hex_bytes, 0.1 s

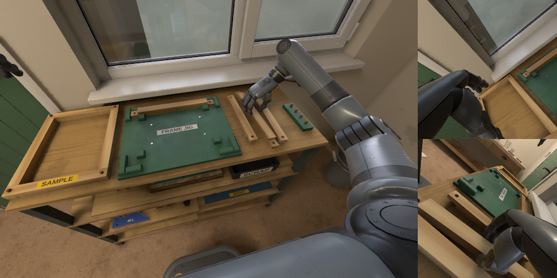R 198 451 538, 0 100 0, -96 0 -29, 34, tips 17 22 123, 26 72 125, 6 72 125, -15 72 121. L -428 182 292, 0 100 0, 24 0 -97, 96, tips 17 13 122, 29 -106 123, 6 -107 125, -18 -107 121. Base. Head -14 50. Camera 487, 0 77 64, 100 0 0

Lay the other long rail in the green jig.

7FC7FF811800800800B2680081D8008008008008008008008007E6800800800800800800800000800800800800800800800800800800800800800800800800800
